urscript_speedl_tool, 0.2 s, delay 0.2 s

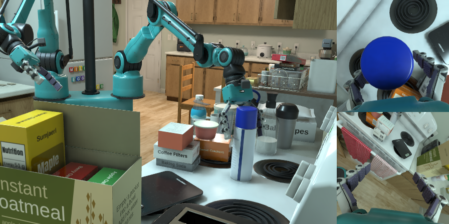R -379 207 1084, 72 60 -34, -15 -34 -93, 116. L 246 323 972, 16 89 -43, -94 0 -35, 107. Camera 464, 1 25 97, 100 -3 0

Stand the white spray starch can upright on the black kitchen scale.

speedl(in_tool([0.000, 0.000, 0.000, 0.00, 0.00, 0.00]), a=5) # right
rq_move(0) # right
speedl(in_tool([0.000, 0.000, 0.000, 0.03, 0.01, 0.01]), a=5) # left
rq_move(146) # left
